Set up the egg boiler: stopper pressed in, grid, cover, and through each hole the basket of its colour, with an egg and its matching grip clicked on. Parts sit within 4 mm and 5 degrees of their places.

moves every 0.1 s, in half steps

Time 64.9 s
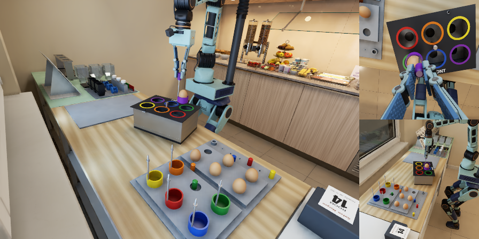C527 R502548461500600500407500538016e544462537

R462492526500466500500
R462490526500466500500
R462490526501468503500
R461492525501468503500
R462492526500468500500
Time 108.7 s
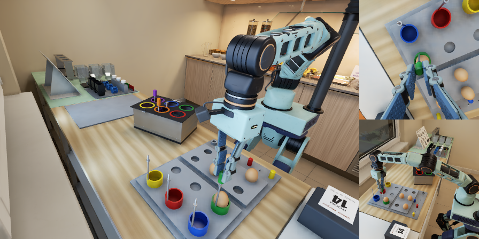C527 R533581340500600500447500585016e599503397

hold
hold
hold
R500506500
R500514500
R501524503
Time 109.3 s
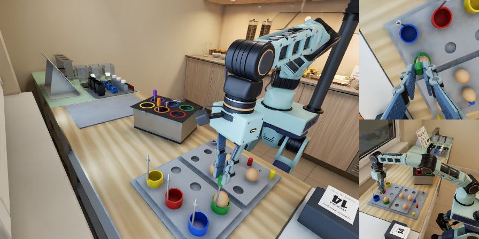C527 R533583340500600500447500585016e599503397

R502526504
R506530506503500499500
R506536506505500496500
R506538506
hold
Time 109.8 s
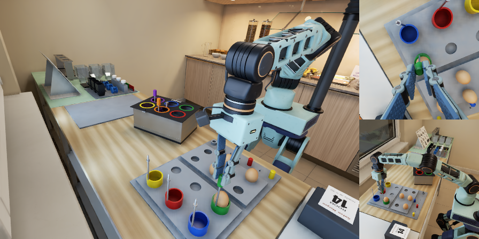C527 R533583340499600499447501585016e599503397

hold
R504528505504500498500
R501518503
R500510500
R500502500501500498500
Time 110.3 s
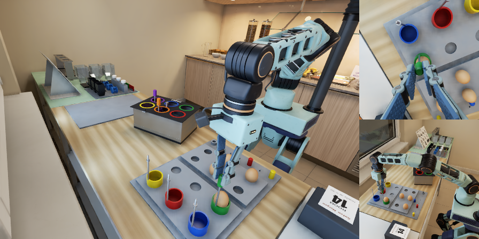C527 R533583340500600500447500585016e598504397

R500498500
R500494500
R500484500
R500478500
R500476500
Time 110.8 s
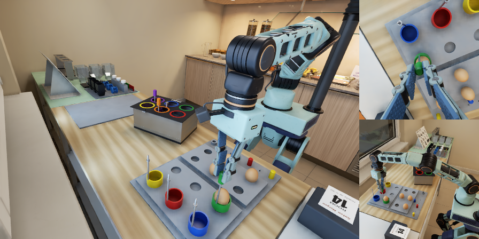C527 R533581340500600500447500585016e598502397

R500478500
R499486502
hold
hold
hold
R500496504
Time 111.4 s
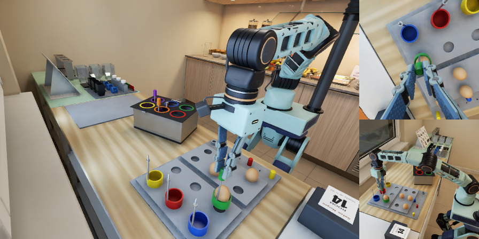C527 R532578340500600500447500585016e598502398

R499494513
R496488526500498500500e513482506
R493484538500496500500e515476510
R491480551500496500500e513464520
R488474564502496501500
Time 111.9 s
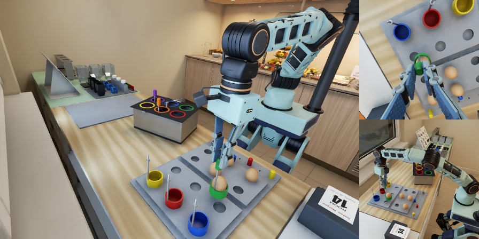C527 R531575348500600499445500584016e601495401

R488468575503494499500
R485466583503492499500
R484464589500492500500
R485464587500494500500
R485464587503494499500
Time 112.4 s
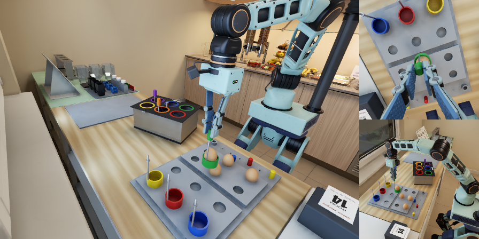C527 R527565371500600499440501580016e604481412

R483466586503492499500e504468538
R485466587501492498500e506468539
R485464587500494500500e504470543
R483464586502494501500e502472542
R485464587503492499500e499474542
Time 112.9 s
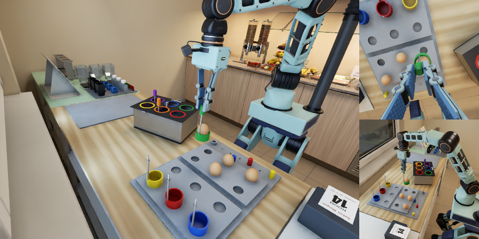C527 R523556395499600499434500575016e605472424

R486466586501492498500e498478541
R485466587500494500500e499480539
R484466589502494501500
R485464587503492499500
R485466587501492498500
